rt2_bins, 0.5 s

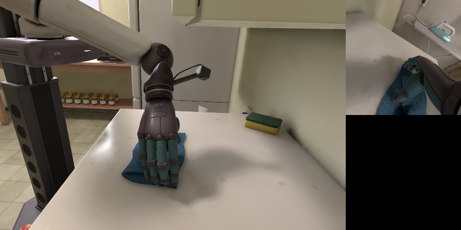R 651 -151 869, 17 1 -99, 43 -90 6, 90, tips 16 -9 123, 21 95 126, 4 96 125, -12 96 121, -28 96 106. Camera 813 -470 1135, -42 82 -39, 88 47 3

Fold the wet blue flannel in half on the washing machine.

0 129 126 128 129 128 130 76 128 134 128 128 128 128 128 128 128 128 128 128 128 128 128
